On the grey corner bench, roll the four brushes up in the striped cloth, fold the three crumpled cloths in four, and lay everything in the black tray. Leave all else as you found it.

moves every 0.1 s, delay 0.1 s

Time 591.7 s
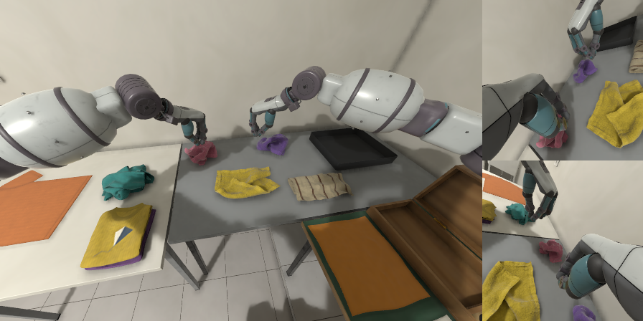C542 R516591390491599506415489552000t520557650i529567654m506563652e634551309 L457591376505599509448510415000t520448652i531434655m505436654e353557276 E490542

Rt504523489i499479490 Lm501501500
Rt503516492i498484493m500496498 Li500502500
R501500500500499500500t502512494i499487495m500498499 L501500500500501500500i500501500m500499500
R503502501500497500500t501499498i500498498m499506501 L502502501500504500500t500507501i500494501m500492501
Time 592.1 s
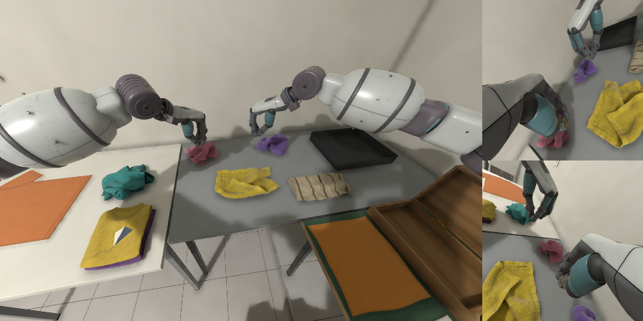C542 R516591390491599506415490552000t521557650i532567654m506563652e634551308 L457592376505599509448510415000t521448652i531434655m506437654e353557276 E490542

R504504501500494499500t499479502i500514501m499519503 L504504503500507501500t500519501i501483501m500482501
R506508502500491499500t499469503i501520502m499524503 L506507505499511501500t500524501i499480501m500478501
R508510503500489499500t499474503i499521502m500517501 L507509506499515501500i499484499m500485499
R509512504500488499500t500487501i498511500m501508500 L508512505499516501500m500492499
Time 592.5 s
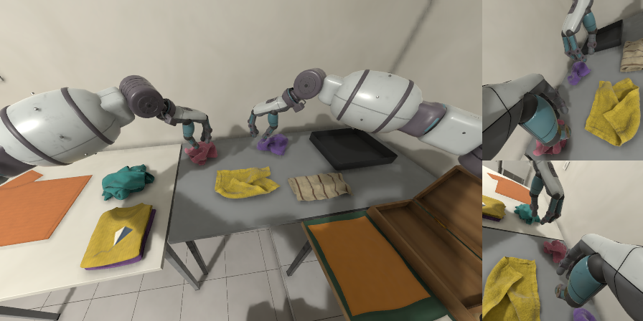C542 R518593390492600505410490543029t520533652i533582656m505584655e634552309 L459594377505600508438509422032t520468653i531416656m506416655e355558278 E490542

R508512504500488498500 L508512505500516501500
R507514503499488498500t501500500 L507513505499515501500t501501500i500499500
R507514503499488498500 L507514506499515501500t501500500i500501500
R507516503500488499500i500499500 L508516506499516501500t501499500
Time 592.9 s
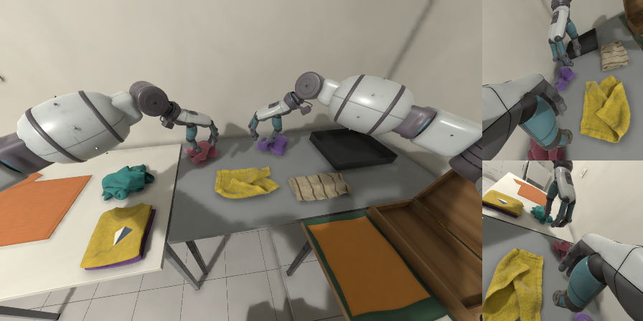C542 R521599392493600503404493526042t521526652i530589655m506588655e633555310 L462599379505600505421507439041t521473653i530411655m506412654e358561282 E490542

R506517503500488499500t500501501 L508516505499516501500e512506512
R506517503500488498500e492505506 L507517505499515502500
R506517504500488498500e491504507 L507517505500515502500
R505518504499488498500i500500499e490506507 L507518505500516501500
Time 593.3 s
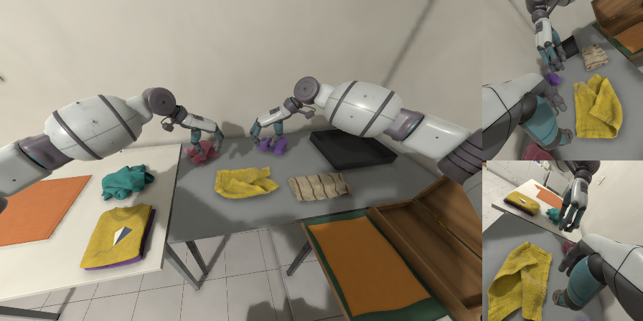C542 R524606393495600503400495508041t521527653i530589655m506588655e630559311 L465606382504600504409505459040t521472653i530412655m506412654e364564287 E490542

R504521503499488498500e488510508 L507521504499516501500
R503520503500488498500e489508507 L506520505499515502500
R503520503500488499500e488507508 L507520505499515502500
R503521503500488498500 L507521505499515502500
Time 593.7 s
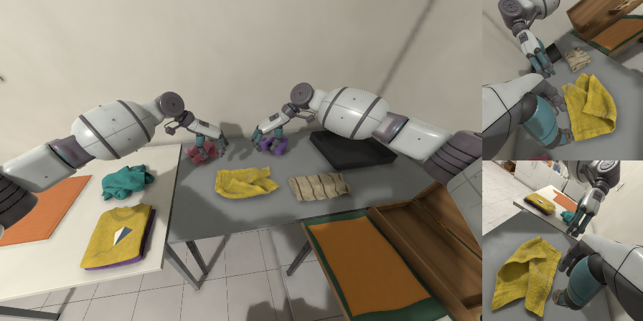C542 R526614394497600501401497490040t521527653i530588654m506588655e626562314 L468614383503600502402503481040t521472653i530412655m506412654e371568292 E490542

R503521503500488498500 L506521504499515501500
R501522503500488498500 L506522504499516501500
R501522503499488498500 L506522505500516502500
R500522503500488498500 L506522505500515502500
